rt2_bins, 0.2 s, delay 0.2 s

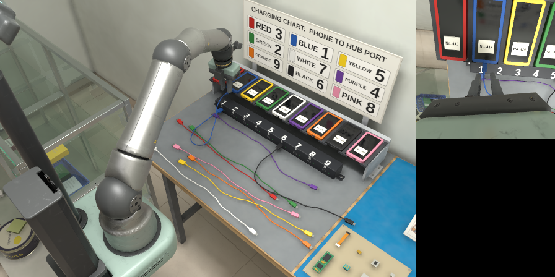R 664 232 945, 9 2 -100, 17 -98 0, 20. Base. Camera -172 -628 1879, 45 54 -71, 72 -69 -7

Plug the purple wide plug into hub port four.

0 121 121 127 129 129 172 208 128 128 128
